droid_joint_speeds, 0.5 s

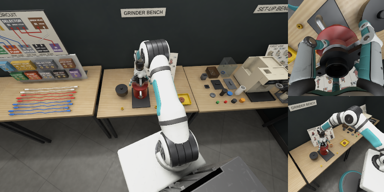R joints 10 57 78 0 46 9, 685 -113 193, 0 0 -100, 94 -33 0, 68, tips 0 -41 146, 90 -29 145, 25 36 146, -24 33 146, -89 -29 145. Torso joints 831. Base. Camera 11 156 1007, 52 -24 -82, -41 -91 0

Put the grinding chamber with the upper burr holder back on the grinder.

[0.00, -0.03, 0.02, 0.00, 0.01, -0.04, 0.66, 0.000, 0.000, 0.000, 0.000, 0.000, 0.000, 0.000, 0.000, 0.000, 0.000, 0.000, 0.000, 0.000, 0.000, 0.000, 0.000, 0.000, 0.000, 0.000]
